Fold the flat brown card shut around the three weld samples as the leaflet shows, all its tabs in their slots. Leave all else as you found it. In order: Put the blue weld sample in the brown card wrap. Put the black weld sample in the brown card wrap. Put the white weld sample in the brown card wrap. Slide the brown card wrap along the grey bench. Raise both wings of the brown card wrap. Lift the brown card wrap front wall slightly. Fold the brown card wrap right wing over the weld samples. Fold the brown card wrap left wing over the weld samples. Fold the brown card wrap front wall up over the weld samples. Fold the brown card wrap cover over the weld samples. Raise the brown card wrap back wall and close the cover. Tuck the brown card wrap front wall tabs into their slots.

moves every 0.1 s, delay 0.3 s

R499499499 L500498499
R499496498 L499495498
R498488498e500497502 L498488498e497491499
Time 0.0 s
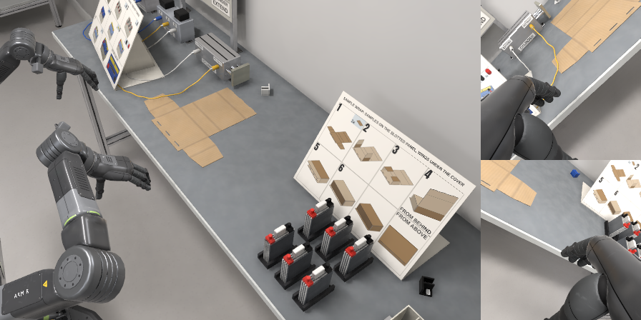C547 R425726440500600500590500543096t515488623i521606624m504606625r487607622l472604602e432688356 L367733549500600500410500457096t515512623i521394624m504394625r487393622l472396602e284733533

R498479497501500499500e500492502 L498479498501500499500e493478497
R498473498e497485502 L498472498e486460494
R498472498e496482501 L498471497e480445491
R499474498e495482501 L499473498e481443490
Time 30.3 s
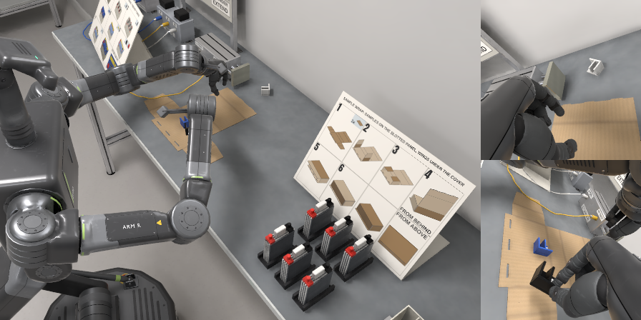C547 R463740516494599512480487597000t516539623i517551625m506545563r490543556l478541551e467720414 L487737562514599508461513409021t515478624i515428625m507456574r490460566l479461560e405731560

R488529514e496496510 L541495523500482496500
R494525505e499498503 L544498524501484496500
R498518499e500499500 L541502523501488497500
R500509498 L534506520501493498500
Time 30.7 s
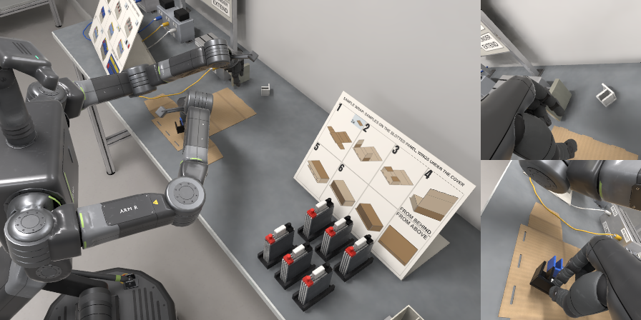C547 R455751526493599512470487594000t516539623i517551625m506545563r490543556l478541551e465715421 L503735572516598511488513402021t515478624i515428625m507456574r490460566l479461560e421725551

L522506514
L510504508
hold
hold
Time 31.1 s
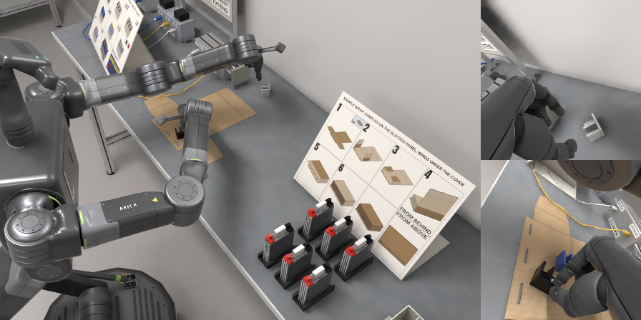C547 R455756526493599512470486594000t516539623i517551625m506545563r490543556l478541551e465715421 L517737580516598513499513401021t515478624i515428625m507456574r490460566l479461560e433715541

hold
Rt504523490i506473485 Lt501503500i500497500
Rt501509497i502489496
Rt500499500i500501500 Lt500503500
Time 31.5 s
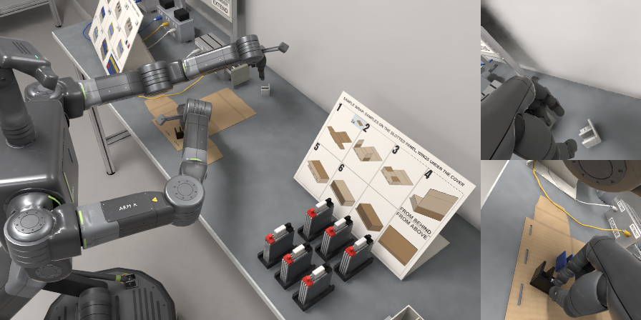C547 R455756527493599512470486594000t516539623i517551625m506545563r490543556l478541551e465715421 L518737581517598514499514401021t515478624i515428625m507456574r490460566l479461560e433715540

Ri500501500
Rt501498500i500501500
Rt501498500i500501500
Rt500495500i499505499m500500501r500499501l500500501
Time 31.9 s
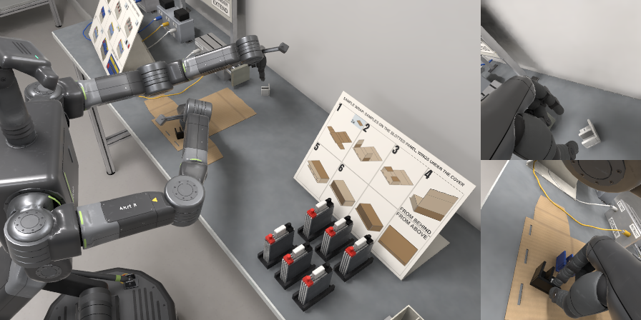C547 R455756527493599512470486595000t515537624i516554626m506545563r490543556l478541551e465715421 L518737581517598514499514401026t515481624i515425625m506456574r490460566l479461560e433715540

Rt500492500i499510499m500500502r500498504l500499504
Rt500494501i499508500m500499507r500499503l500499503
Rt499498501m500499504r500499506l501498505
R499498499m500500503l501500503
